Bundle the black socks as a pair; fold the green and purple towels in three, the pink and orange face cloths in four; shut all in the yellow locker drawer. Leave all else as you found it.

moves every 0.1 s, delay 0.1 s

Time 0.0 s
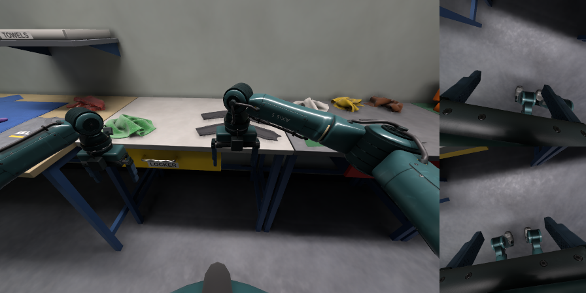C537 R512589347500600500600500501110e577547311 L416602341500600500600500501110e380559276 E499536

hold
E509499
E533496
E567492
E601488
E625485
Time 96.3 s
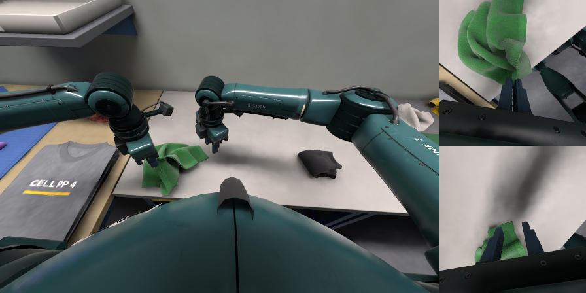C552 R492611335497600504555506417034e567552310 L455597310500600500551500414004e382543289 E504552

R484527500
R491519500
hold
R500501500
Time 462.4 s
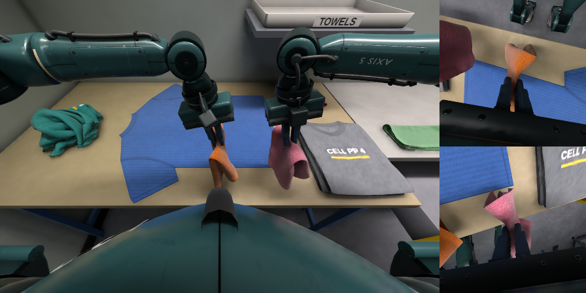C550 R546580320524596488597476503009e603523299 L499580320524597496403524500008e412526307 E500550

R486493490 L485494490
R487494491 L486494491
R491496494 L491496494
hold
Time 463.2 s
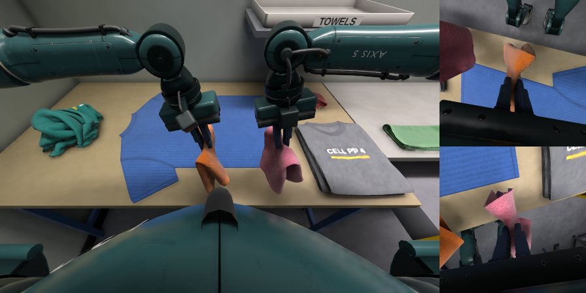C550 R539577315524596488597476503009e599521301 L493577315524597496403524500008e405525304 E500550

hold
hold
hold
hold
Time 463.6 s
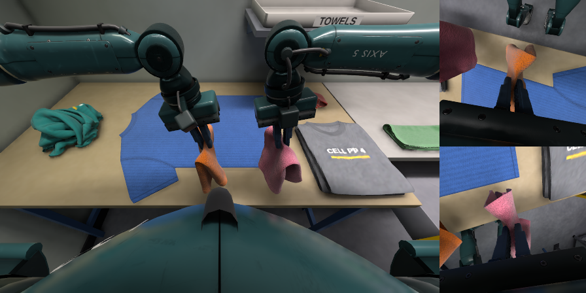C550 R539577315524596487597476503009e599521301 L493577315524597496403524500008e405524303 E500550

hold
B500499500
B499496500
B498492500
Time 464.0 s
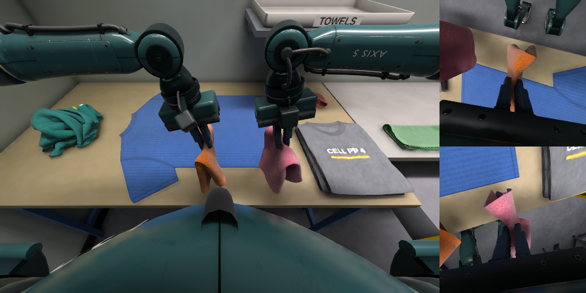C550 R539577315524596487597476503009e599521301 L493577315525597496403525500008e405524303 E500550

B498488500
B497484500
B496480500
B495477500
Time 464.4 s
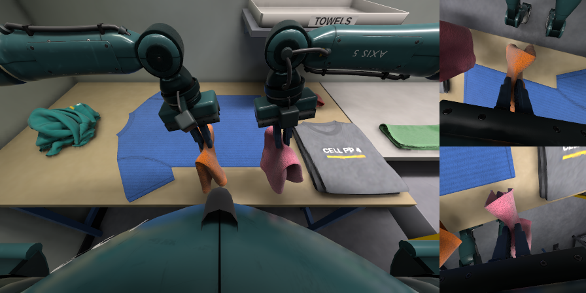C550 R539577315524596487597476503009e599521301 L493577315525597496403525500008e405524303 E500550

B495474500
B495471500
B494468499
B494466499
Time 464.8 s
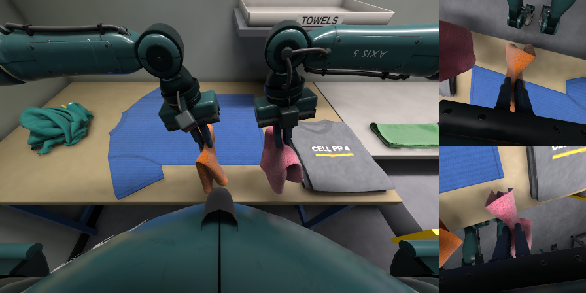C550 R539577315524596487597476503009e599521301 L493577315525597496403525500008e405524303 E500550

B493464500
B493463500
B492462500
B492461500
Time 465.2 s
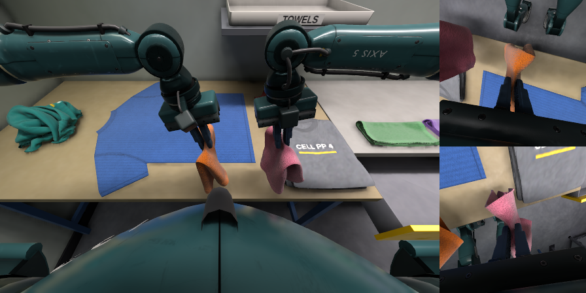C550 R539577315524596487597476503009e599521301 L493577315524597496403524500008e405524303 E500550

B492459500
B493459499
B493460499
R500500500 B492460500
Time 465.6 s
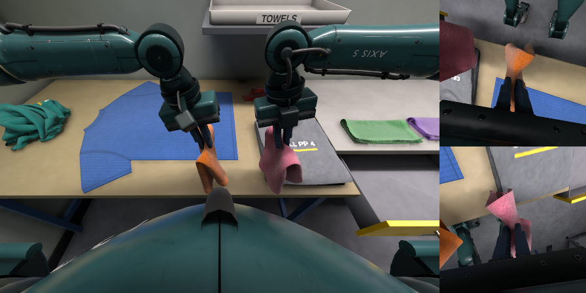C550 R539577315524596488597476503009e599521301 L493577315524597496403524500008e405524303 E500550

B492461500
B493463500
B494465500
B494467500
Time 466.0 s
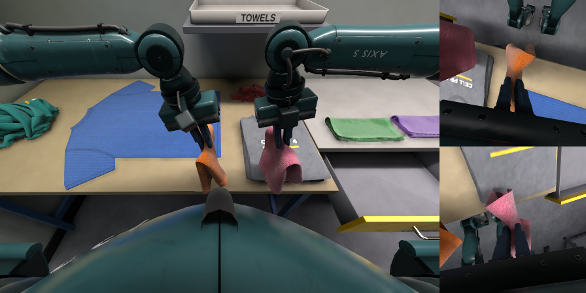C550 R539577315524596488597476503009e599521301 L493577315524597496403524500008e405524304 E500550

B494469500
B494472499
B495475499
B496478500
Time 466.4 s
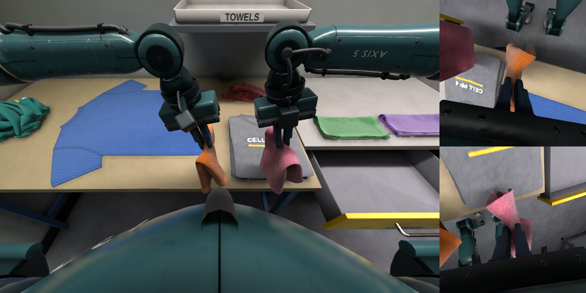C550 R539577315524596487597476503009e599521301 L493577315524597496403524500008e405524303 E500550

B496481500
B497485500
B498489500
B499493500
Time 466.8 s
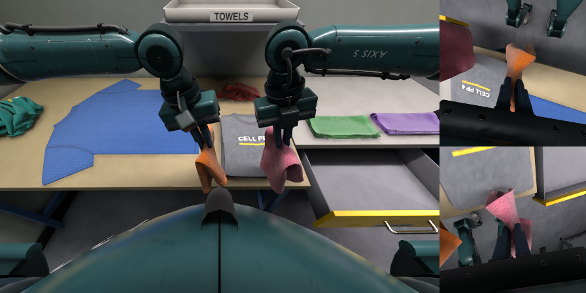C550 R539577315524596488597476503009e598521301 L492577315524597496403524500008e405524303 E500550

hold
B500499500
B500498500
B500495500
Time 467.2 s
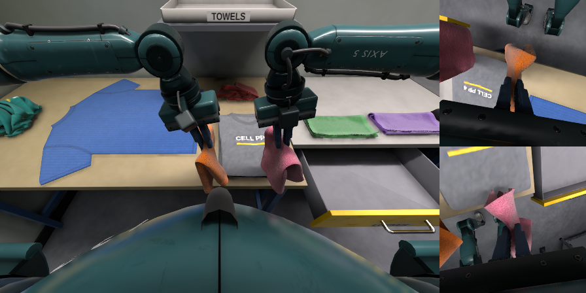C550 R539577315524596488597476503009e599521301 L493577315524597496403524500008e405524303 E500550

B500493500
B500491500
B500490500
B500488500
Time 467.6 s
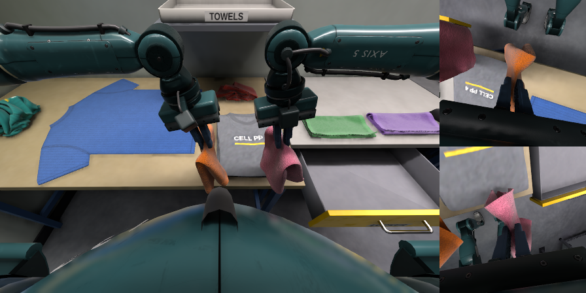C550 R539577315524596487597476503009e599521301 L493577315524597496403524500008e405524303 E500550

B500485500
B500483500
B500482500
B500480500
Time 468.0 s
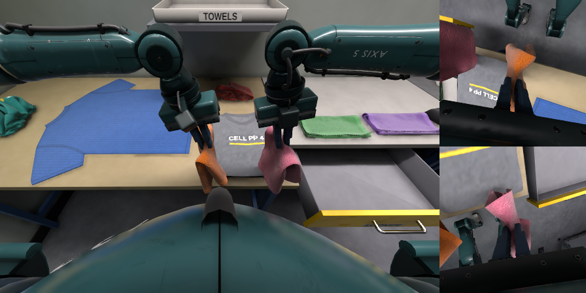C550 R540577315524596487597476503009e599521301 L493577315524597496403524500008e405524303 E500550

B500478500
B500477500
B500475500
B500474500
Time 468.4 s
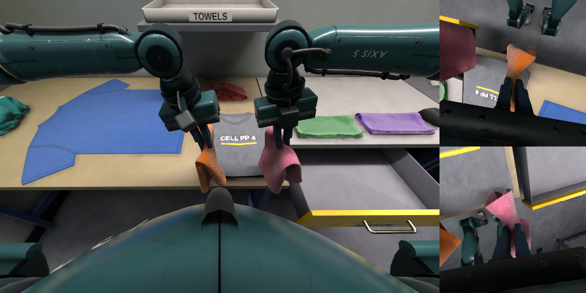C550 R539577315524596487597476503009e599521301 L493577315524597496403524500008e405524303 E500550

B500472500
B500470500
B500468500
B500467500
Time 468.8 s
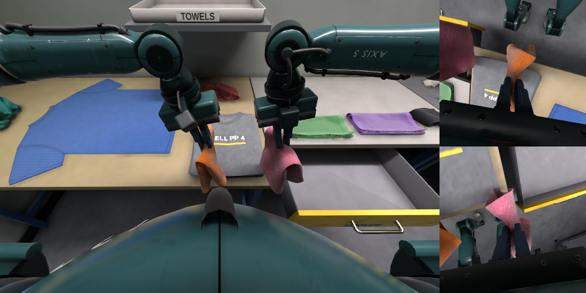C550 R540577315524596487597476503009e599521301 L493577315524597496403525500008e405524303 E500550

B500466500
B500465500
B500464500
B500463500
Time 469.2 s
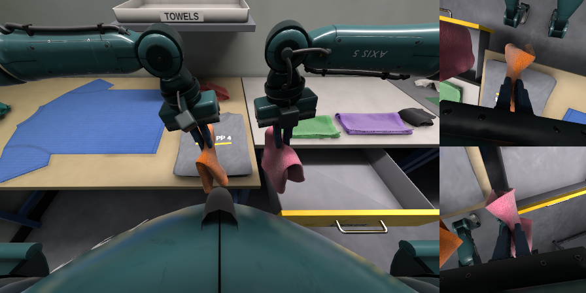C550 R540577315524596487597476503009e599521301 L493577315524597496403524500008e405524303 E500550

B500462500
B500461500
B500460500
B500460500
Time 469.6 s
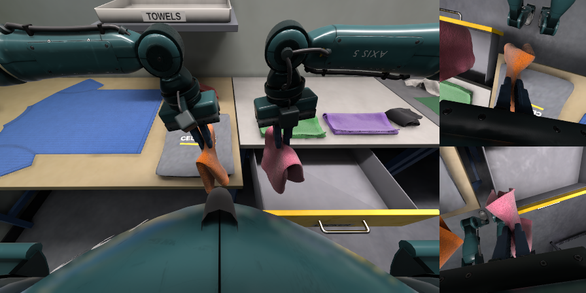C550 R540577315524596487597476503009e599521301 L493577315525597496403525500008e405524303 E500550

B500459500
B500458501
B500458500
B500458500
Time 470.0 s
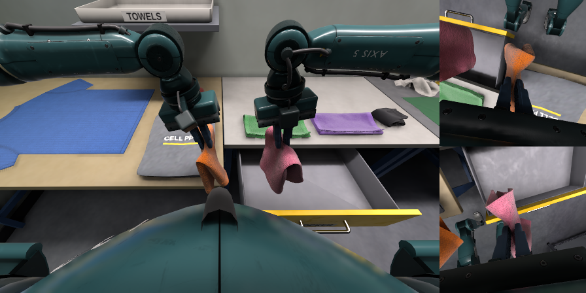C550 R539577315524596487597476503009e599521301 L493577315524597496403524500008e405524303 E500550

B500457500
B500457500
B500457500
B500457500
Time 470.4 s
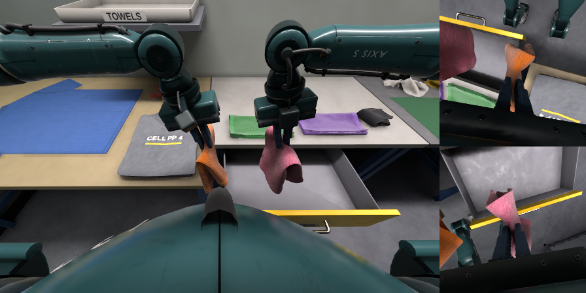C550 R540577315524596487597476503009e599521301 L493577315524597496403524500008e405524303 E500550

B500457500
B500458500
B500458500
B500458500
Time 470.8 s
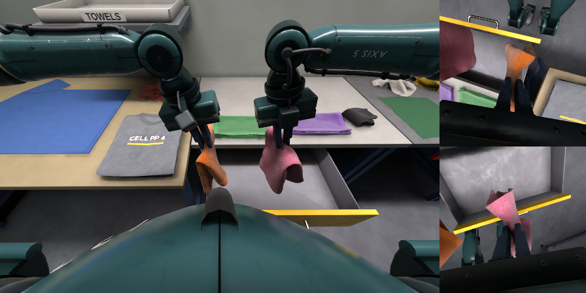C550 R539577315524596487597476503009e599521301 L493577315524597496403524500008e405524303 E500550

B500459500
B500459500
B500461500
B500462500
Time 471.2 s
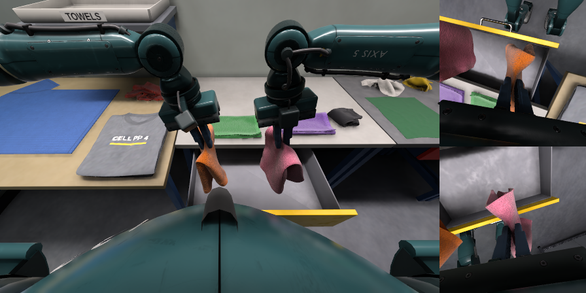C550 R539577315524596487597476503009e599521301 L493577315524597496403524500008e405524303 E500550

B500462500
B500463500
B500464500
B500465500
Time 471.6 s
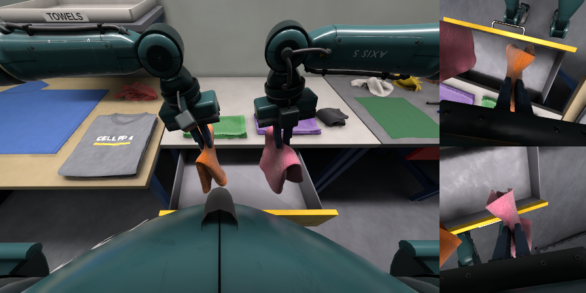C550 R539577315524596487597476503009e599521301 L493577315524597496403524500008e405524303 E500550

B500467500
B500469500
B500470501
B500470501
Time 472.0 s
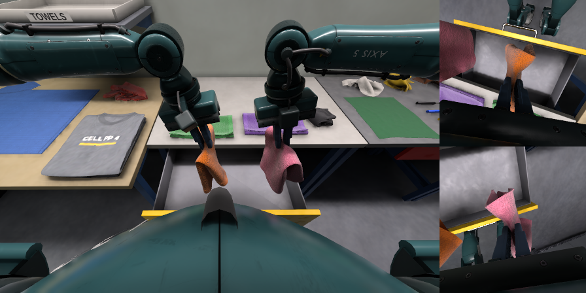C550 R539577315524596487597476503009e599521301 L493577315524597496403524500008e405524303 E500550

B500471500
B500474499
B500476500
B500477500
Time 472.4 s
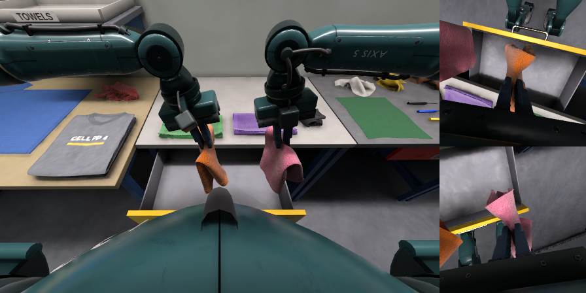C550 R539577315524596487597476503009e599521301 L493577315524597496403524500008e405524303 E500550

B500479500
B500481500
B500483500
B500485500
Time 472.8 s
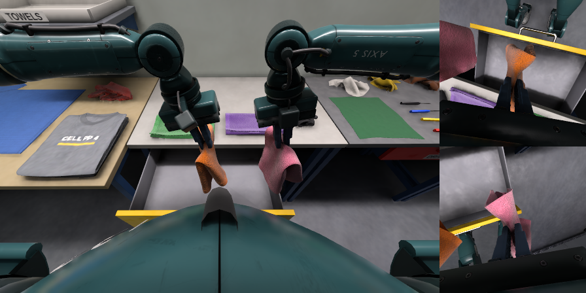C550 R539577315524596487597476503009e599521301 L493577315524597496403524500008e405524303 E500550

B500486500
B500488500
B500490500
B500493500
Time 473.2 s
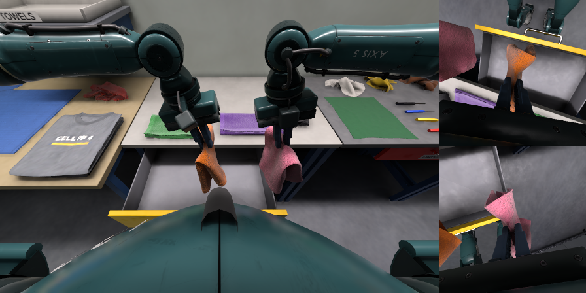C550 R539577315524596487597476503009e599521301 L493577315524597496403524500008e405524303 E500550

B500495500
B500497500
hold
hold
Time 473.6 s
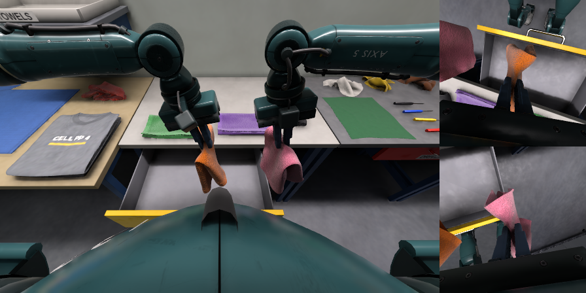C550 R539577315524596487597476503009e599521301 L493577315524597496403524500008e405524303 E500550

hold
hold
hold
hold
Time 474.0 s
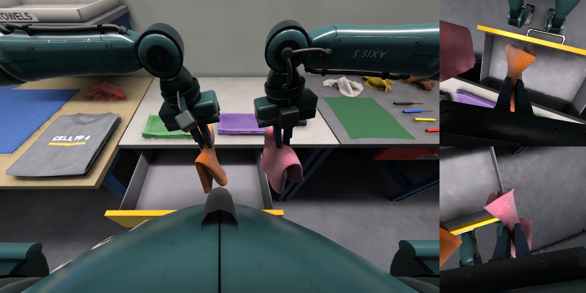C550 R539577315524596487597476503009e599521301 L493577315524597496403524500008e405524303 E500550

hold
hold
hold
hold
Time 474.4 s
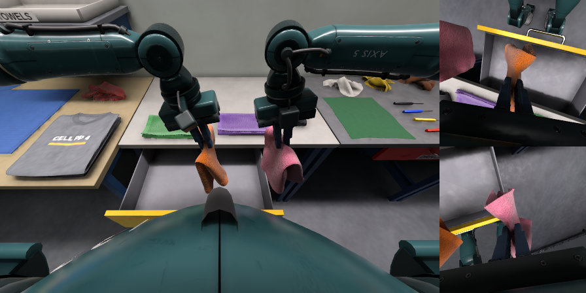C550 R539577315524596487597476503009e599521301 L493577315524597496403524500008e405524303 E500550

hold
hold
hold
hold
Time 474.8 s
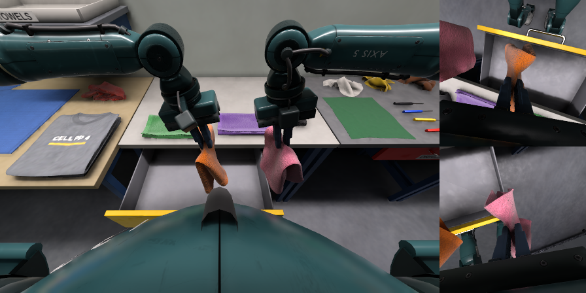C550 R539577315524596487597476503009e599521301 L493577315524597496403524500008e405524303 E500550

hold
hold
hold
hold
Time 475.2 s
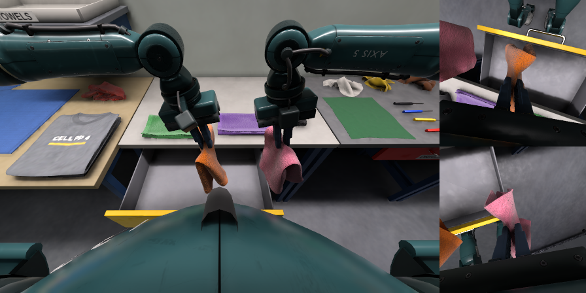C550 R539577315524596487597476503009e599521301 L493577315524597496403524500008e405524303 E500550

hold
hold
hold
hold
